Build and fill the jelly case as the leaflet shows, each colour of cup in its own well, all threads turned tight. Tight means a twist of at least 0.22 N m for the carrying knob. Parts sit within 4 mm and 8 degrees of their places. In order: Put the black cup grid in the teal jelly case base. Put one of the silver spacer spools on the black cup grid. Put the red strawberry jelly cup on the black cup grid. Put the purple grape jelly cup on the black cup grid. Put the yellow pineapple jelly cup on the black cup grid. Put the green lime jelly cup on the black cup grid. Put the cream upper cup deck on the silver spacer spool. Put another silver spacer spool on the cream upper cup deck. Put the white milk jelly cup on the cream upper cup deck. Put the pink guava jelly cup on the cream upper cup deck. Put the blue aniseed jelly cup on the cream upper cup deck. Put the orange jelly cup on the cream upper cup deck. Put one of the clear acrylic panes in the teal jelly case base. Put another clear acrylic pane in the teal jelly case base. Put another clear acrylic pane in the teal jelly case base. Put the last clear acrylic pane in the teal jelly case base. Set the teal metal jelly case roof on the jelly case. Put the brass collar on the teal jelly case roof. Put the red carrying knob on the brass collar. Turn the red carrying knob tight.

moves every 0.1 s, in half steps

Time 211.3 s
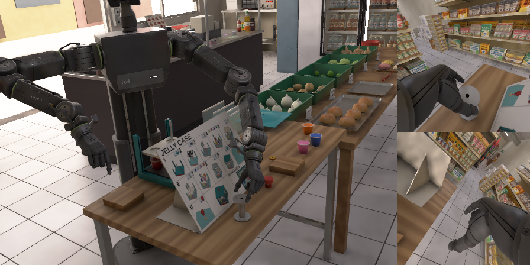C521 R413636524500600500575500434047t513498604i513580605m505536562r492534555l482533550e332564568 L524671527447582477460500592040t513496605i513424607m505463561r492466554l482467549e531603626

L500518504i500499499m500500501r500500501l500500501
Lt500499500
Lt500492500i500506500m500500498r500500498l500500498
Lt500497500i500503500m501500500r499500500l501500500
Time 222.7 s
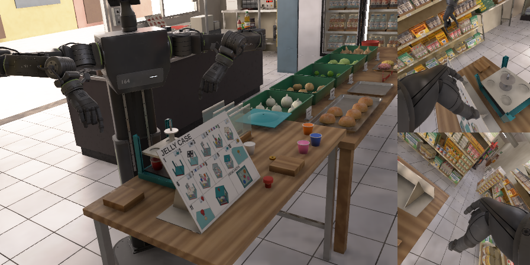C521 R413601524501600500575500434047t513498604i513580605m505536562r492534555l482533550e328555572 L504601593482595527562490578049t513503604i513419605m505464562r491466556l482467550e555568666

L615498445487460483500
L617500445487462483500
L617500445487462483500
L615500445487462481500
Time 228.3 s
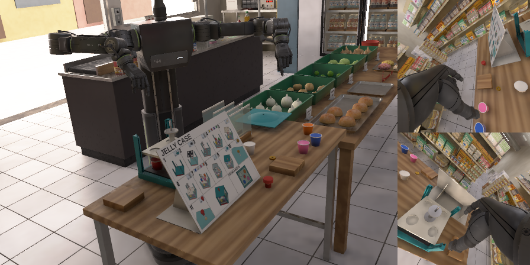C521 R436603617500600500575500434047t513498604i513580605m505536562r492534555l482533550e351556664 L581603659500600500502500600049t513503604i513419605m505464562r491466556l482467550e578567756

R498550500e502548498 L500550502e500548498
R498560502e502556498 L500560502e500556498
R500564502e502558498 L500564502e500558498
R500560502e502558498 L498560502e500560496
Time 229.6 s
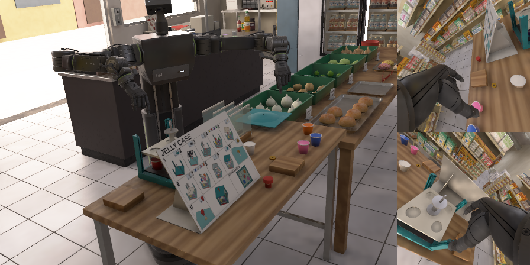C521 R434620614500600500575500434047t513498604i513580605m505536562r492534555l482533550e350574665 L579622658501600500507500600044t513500605i513423606m505464562r491466555l482467550e578586756

R423526435 L440578489496536492500t500496500i500504500m500500499r500500499l501500500
R415530426 L432588489496540492500t500502499i500497499m500500501r500500501
R413530424 L430592489496542492500
R413530422 L430594489496542492500
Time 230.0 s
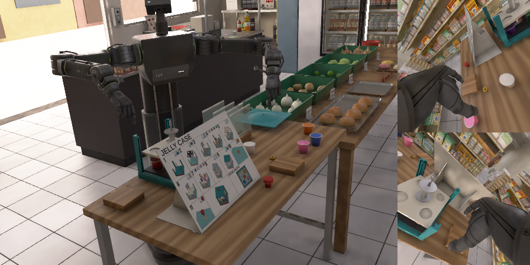C521 R420625602501600500575500434047t513498604i513580605m505536562r492534555l482533550e348577667 L569637656506600497529501596043t513499605i513423605m505464562r492466556l483467550e577591754

R411530424 L430594491496542492500
R413528424 L430594489496542492500t500501500e491532468
R413528424e519502481 L430592489496540492500
R413528424 L432592489496540492500
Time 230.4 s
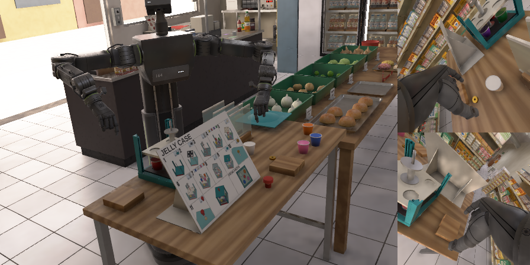C521 R405631588501600501575500434047t513498604i513580605m505536562r492534555l482533550e349579666 L557653654510599493552501586045t513500604i513422605m505464563r492466556l483467550e576597748

R415528424 L434590491496540492500
R425526433 L440580493496536494500
R438520445 L450566494496530494500
R463512466 L468542497496520496500
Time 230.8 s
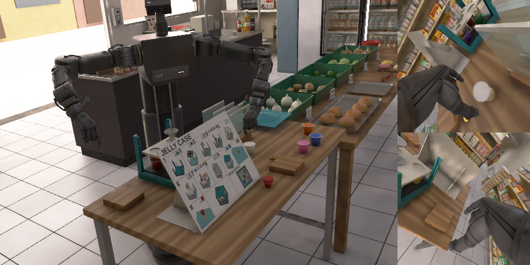C521 R391636576501600500575500434047t513498604i513580605m505536562r492534555l482533550e354581661 L547668652512599489569500572045t513500604i513422605m505464563r492466556l483467550e573604742

R483504487
hold
R500498504500500500500
hold
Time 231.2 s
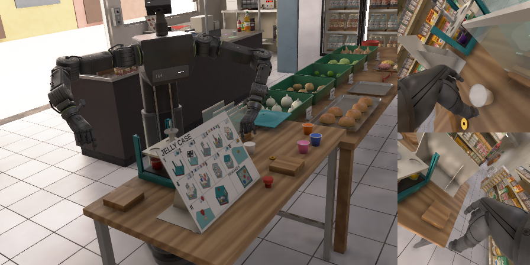C521 R389636574501600500575499434047t513498604i513580605m505536562r492534555l482533550e355581659 L545670651513598487572500569045t513500604i513422605m505464563r492466556l483467550e572605741

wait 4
R502496504
hold
hold
hold
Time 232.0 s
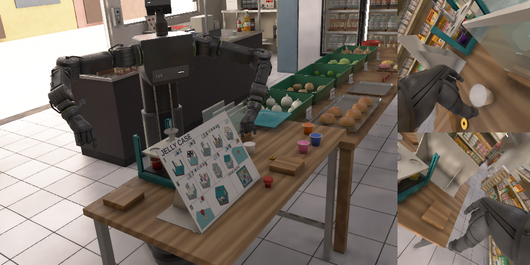C521 R389636574501600500575500434047t513498604i513580605m505536562r492534555l482533550e355581659 L545670651512598487572500569045t513500604i513422605m505464563r492466556l483467550e572605741

L500514502
L500530504t500497500i500502500
L500546504t500495501i500506501m500500499r500500499
L500550504502500500500t500498500i500504500m499500500
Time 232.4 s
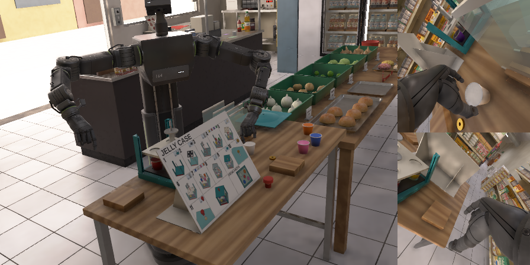C521 R389636574501600500575500434047t513498604i513580605m505536562r492534555l482533550e355581659 L545676652512598488572500569040t513497605i513425605m505463562r492466556l483467550e572607741

L498544504t500496500i500505500m499500500
L498532502m500500501
Lt500497500m501500500
L500506502t500501500i500502500
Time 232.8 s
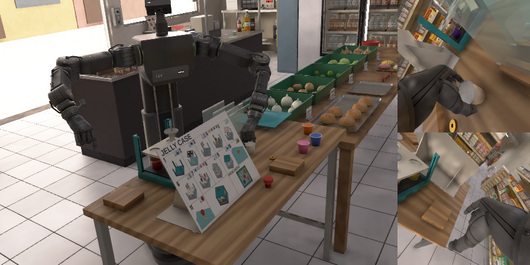C521 R389636574501600500575500434047t513498604i513580605m505536562r492534555l482533550e355581659 L544681652512599489572499569035t513494605i513429605m505464563r492466555l483467550e570610739

Lt500496500i500507500m500500499r500500499
Lt500499500i500503500r500500501
Lt500496500i500505500r500500501
Lt500498500i500503500
Lt500493500i500508500m500500499r500500498l500500499
Lt501491499i501509499m500500497l500500498
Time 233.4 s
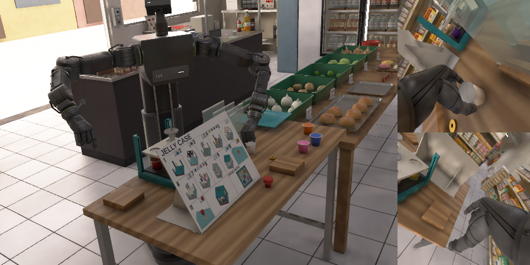C521 R389636574501600500575500434047t513498604i513580605m505536562r492534555l482533550e355581659 L544681652512599489572499569031t513493605i512434605m505463561r492466555l482467549e570610739

Lt501490499i501509499r500500497
Lt501489499i501509499m500500497l501500498
Lm500500497r500500498l501500498
Lt500490500r500500498
hold
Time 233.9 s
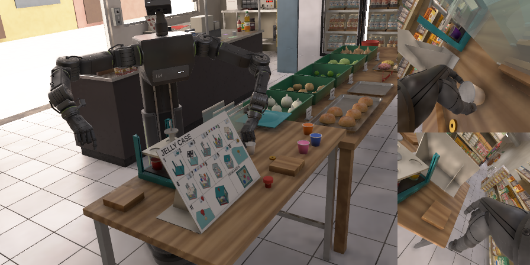C521 R389636574501600500575500434047t513498604i513580605m505536562r492534555l482533550e355581659 L544681652512599489572499569030t513491604i513434605m505463557r492466552l483467546e570610739

Li501510499m500500498r500500498l500500498
L500488502
L498472502
L494442500m500500498r500500498l500499499e510470502
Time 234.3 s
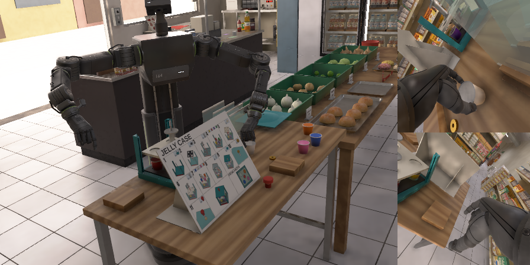C521 R389636574501600500575500434047t513498604i513580605m505536562r492534555l482533550e355581659 L544679652512599488572499569030t513491605i513434605m505463555r492466550l482467545e570610740

L488412497e514458503
L482386495e516448505
L478372495m500499499r500499499l500499499
L476364493500500502500
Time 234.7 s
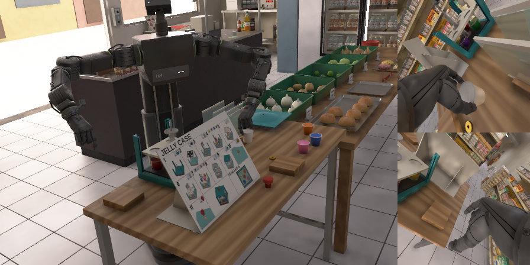C521 R389636574501600500575500434047t513498604i513580605m505536562r492534555l482533550e355581659 L542662651513598488572499569030t513492605i513434605m505463553r492466548l482466544e573602740

L474362493
L474360493
L474360493r499499499e503448484
L474360493500500500500e499442476
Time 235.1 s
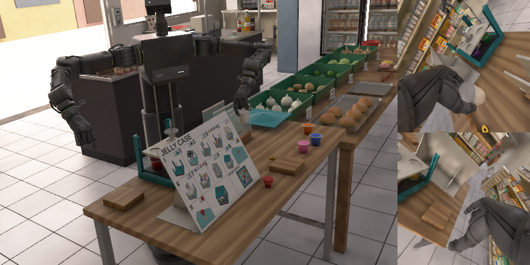C521 R389636574501600500575500434047t513498604i513580605m505536562r492534555l482533550e355581659 L537638649512599488572500569031t513492605i513434605m505462553r492465548l482465543e574593739

L474360493
L466372491
L453390486
L431418475
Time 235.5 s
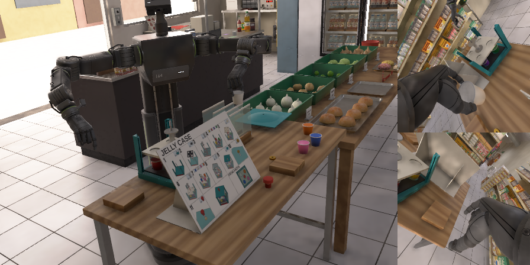C521 R389636574501600500575500434047t513498604i513580605m505536562r492534555l482533550e355582659 L532616647512599488572500569031t513492605i513434605m505462553r491465547l482465543e573584734

L405450466
L386476459
L374492454e446482408
L370496452e438482407
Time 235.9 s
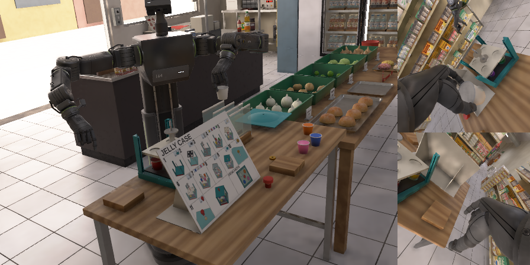C521 R389636574501600500575500434047t513498604i513580605m505536562r492534555l482533550e355581659 L514610640512599489572499569031t513492605i513434605m505462553r491465547l482465543e566581721

L370498454e430480409
L370500454
L368500454
L368500452
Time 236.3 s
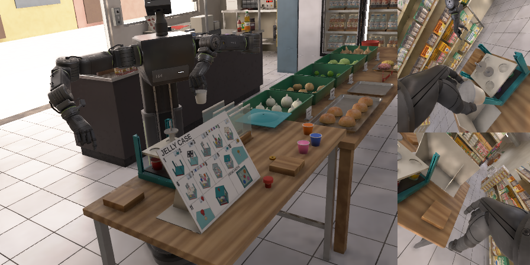C521 R389636574501600500575500434047t513498604i513580605m505536562r492534555l482533550e355582659 L491610631512599489572499569031t513492605i513434605m505462553r491465547l482465543e554578705

L368498452
L370500454
L372504454e389492439
L382518459
